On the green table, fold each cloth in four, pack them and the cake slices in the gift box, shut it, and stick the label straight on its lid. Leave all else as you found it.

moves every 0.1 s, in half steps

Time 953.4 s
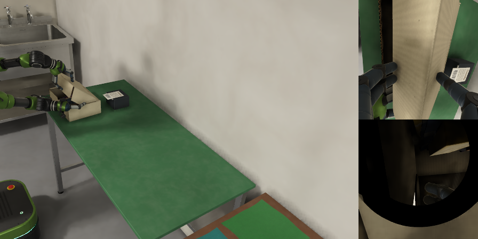C531 R377742675577509563437500577019t500482645i512520647m488516647e287689591 L350721694529593524571462559064t500538645i512457647m488457647e236688673

hold
R497496500i500498501 L501498501500500503500
R497494500i500498500 L503494503498500504500
R494492497502498496500i500497500 L504490504497500506500
R493490495 L504488504494500505500t500495500i500506500m500506500
R486488488 L505486506493500507500
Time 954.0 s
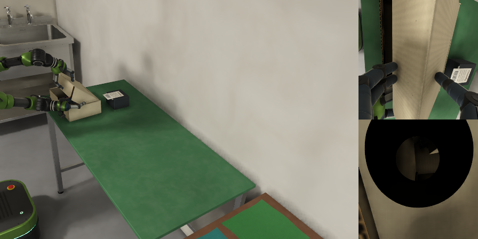C531 R376740675577507564436501577017t500482645i512517647m488516647e287689590 L351720695526594522572466560061t500536646i512458647m488458647e238687673

R478486482 L505486506493500507500i500505500
R470488476 L504488504t500499500i500503500m500503500
R464488473501500499500 L503494503497500506500i500502500m500502500
R460492468 Lt500501500i500501500m500501500
R460494468
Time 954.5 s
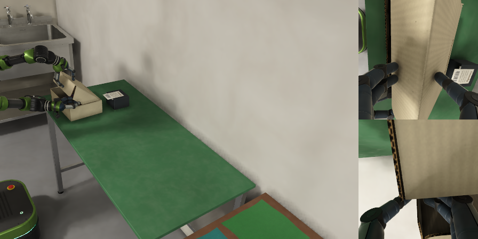C531 R369738670577507564436501577017t500482645i512517647m488516647e283689583 L352719696522596519574471561060t500536646i512459647m488459647e241686673

R460494468
R462494467 Li500501500m500501500
R462494467
R462496467
R463496466 Lt500501500
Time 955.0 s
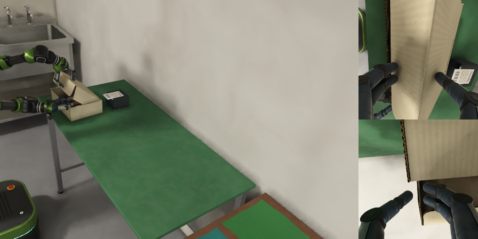C531 R362737663577507564436501577017t500482645i512517647m488516647e279689574 L352718696522596519574471561061t500537646i512459647m488459647e242686673

R463496466
R463496466
R463496463
R463496463
R465494464
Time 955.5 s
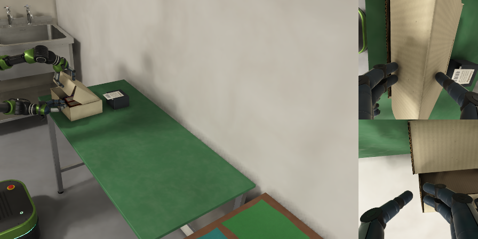C531 R354737655577507564436501577017t500482645i512517647m488516647e277687565 L352718696522596519574471561062t500537646i512459647m488459647e242686673

R470496470
R478496476
R487498485
hold
hold
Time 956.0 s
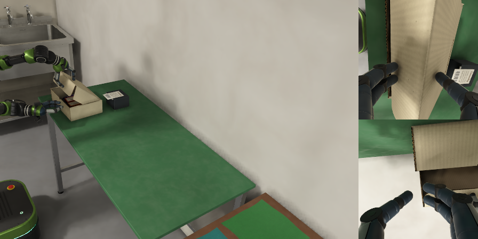C531 R351736651577507564436500577017t500482645i512517647m488516647e277686560 L352718696522596519574471561062t500537646i512459647m488459647e242686673

hold
hold
hold
R497500500
R496500501
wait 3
L497500500500500497500t500498500i500502500m500502500
L497500500502500496500t500494499i500505500m500505500
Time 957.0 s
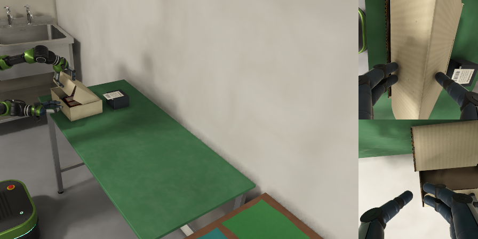C531 R350736651577507564436501577017t500482645i512517647m488516647e277686560 L352718696522596519574471561062t500537646i512459647m488459647e242686673

L496502498503500494500
L496506498506502492500i500506499m500506499
L493510495508502490500t500495499
L492514497509502486500
L490516495509500486500m500504500
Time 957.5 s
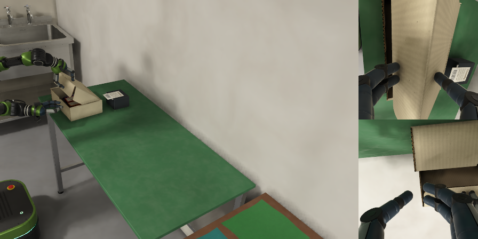C531 R350736652577507564436500577017t500482645i512517647m488516647e277686560 L351720695529593523572463559056t500535645i512462646m488462646e238687673

L492516497510500488500i500504500
L493516495509500489500
L493514495509500489500
L493514495509500489500
L492516497509500489500t500496500
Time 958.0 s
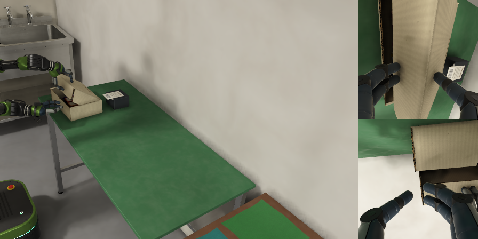C531 R350736651577507564436500577017t500482645i512517647m488516647e277686560 L350723694536589529568454557055t500534645i512462646m488462646e233688672

L493516495508500490500
L493516495508500490500t500497500
L493516495508500490500t500499500i500502500m500502500
L493516495506500492500i500501500m500501500
L494514497506500492500t500500501
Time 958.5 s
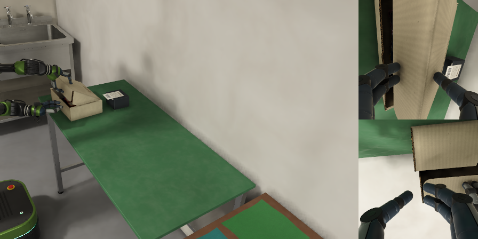C531 R350736651577507564436501577017t500482645i512517647m488516647e277686560 L349726693541585533565447554055t500534645i512462646m488462646e229689672

L494512497506500495500m500500501
L496510498504500496500i500500501
Lt500497499i500501500m500501500
Lt500496499
Li500502500m500502500
Li500502500
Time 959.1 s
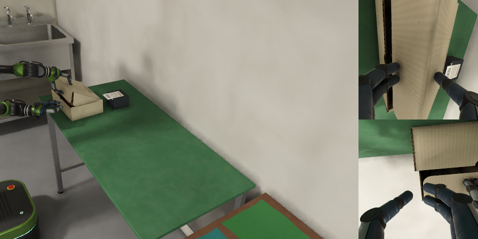C531 R350736651577507564436500577017t500482645i512517647m488516647e277686560 L349727693543583535564444553056t500535646i512462647m488461647e227689672

Lm500503500
L497500500501500499500t500496499i500504500
L497502500503500497500t500495499m500504500
L497504500504500496500t500494499i500505499m500505499
L497508500505500493500
L497510500508500490500
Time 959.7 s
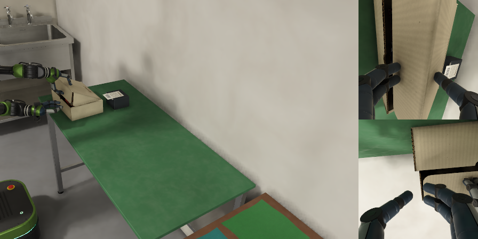C531 R350736651577507564436500577017t500482645i512517647m488516647e277686560 L348728693545581537563442552054t500534645i512463646m488463646e227689672

L496512498508500490500i500503500
L496512498508502490500
L496512498506502492500m500503500
L496514498507500493500
L494514497506500495500
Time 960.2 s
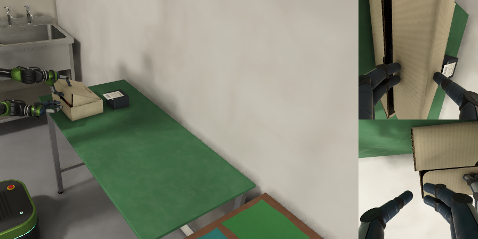C531 R350736651577507564436501577017t500482645i512517647m488516647e277686560 L348730693550576541559435548053t500533645i512463646m488463646e225689672

L494514497506500495500
L496514498505500493500i500504500
L496512498
L496510498503500494500
L496510498
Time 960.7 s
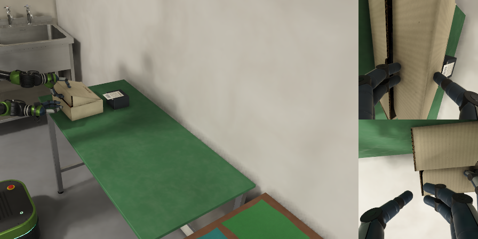C531 R350736651577507564436500577017t500482645i512517647m488516647e277686560 L347733692553573543557432547053t500533645i512463646m488463646e224689672

Li500503500
L497502500501500499500
hold
L499500501
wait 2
L499500501499500501500
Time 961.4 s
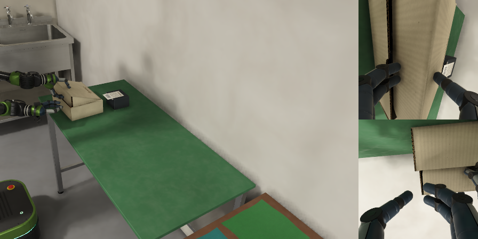C531 R350736651577507564436500577017t500482645i512517647m488516647e277686560 L347733692553573543556431546053t500533645i512463647m488463646e224689672

L499498501497500506500
L497496500492500510500
L497494500488500514500
L496494501486500518500
L496494498484500520500t500495500i500505500m500504500
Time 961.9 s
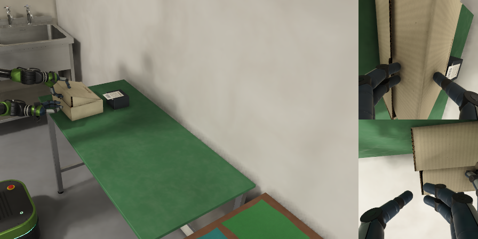C531 R350736651577507564436500577017t500482645i512517647m488516647e277686560 L347733692547580538562440550053t500533645i512463647m488463646e224689672

L496496498482500522500
L496496498482500522500
L496498498482500522500t500494499m500504500
L494498497482500522500t500493499i500504500m500504500
L494500497482500522500t500494499
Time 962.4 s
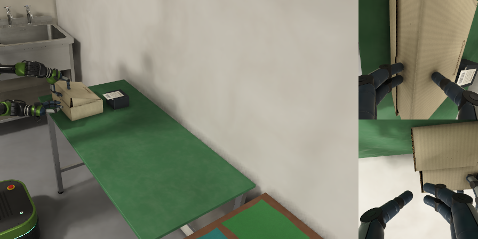C531 R350736652577507564436500577017t500482645i512517647m488516647e277686560 L346733691533590527570457557045t500530645i512468647m488468646e229689672

L493502495482500522500t500504500i500499500m500499500
L493506495485500519500t500506500
L494508497488500514500t500506500
L496506498t500504501
hold
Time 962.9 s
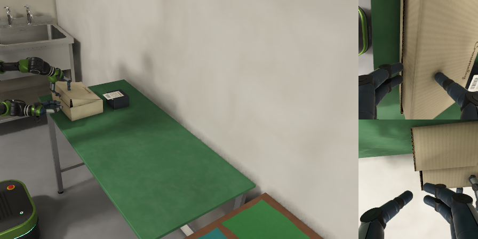C531 R350736651577507564436500577017t500482645i512517647m488516647e277686560 L345733691523595519574470560053t500537645i512467647m488467646e233688672

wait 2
L497500500t500499500
Lt500498500
hold
Lt500497500
hold
Lt500497500
L497502500t500496500
L497506500499500501500
L496510498497500503500t500496500
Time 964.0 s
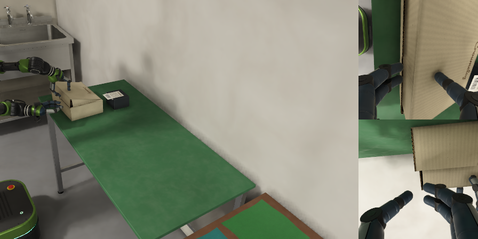C531 R350736652577507564436500577017t500482645i512517647m488516647e277686560 L345734691523596518574471561052t500536646i512467647m488467646e233688673

L496512498496500504500t500496500
L496512498497500506500
L496512498
L494512497498500504500
L494512497496500504500t500498499
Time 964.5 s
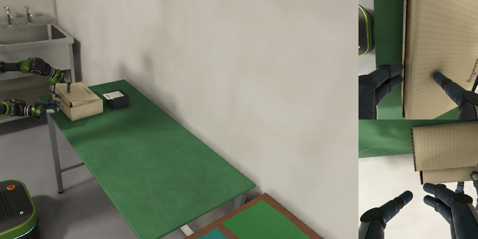C531 R350736652577507564436500577017t500482645i512517647m488516647e277686560 L345736690520597517575474561050t500534646i512467647m488467646e234688673

L494512497496500504500
L496512498496500504500
L496512498
L497512500497500503500t500499500
L496512498
